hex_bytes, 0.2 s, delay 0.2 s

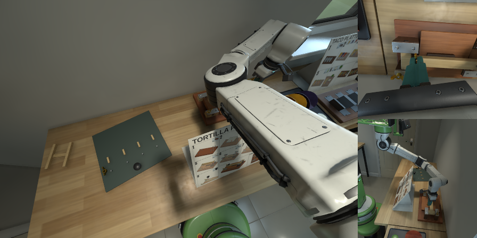R 380 462 423, 0 100 0, -85 0 -52, 3. Base. Head -17 63. Camera 620, 0 89 45, 100 0 0

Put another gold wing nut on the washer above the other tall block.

82578F85F7FE7FF7D2FFA800800800800800
